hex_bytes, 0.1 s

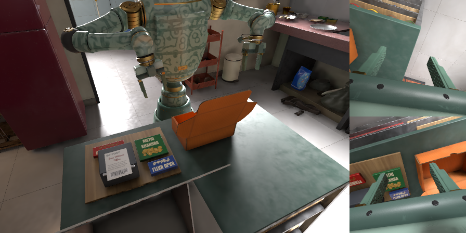R -90 414 713, 20 97 -13, 91 -13 39, 80. L 383 416 939, -3 97 -25, 91 13 40, 80. Base. Camera 1412, -1 61 79, 100 2 0

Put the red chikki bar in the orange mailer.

80080080080080080044C8008008008008008004568436F1800
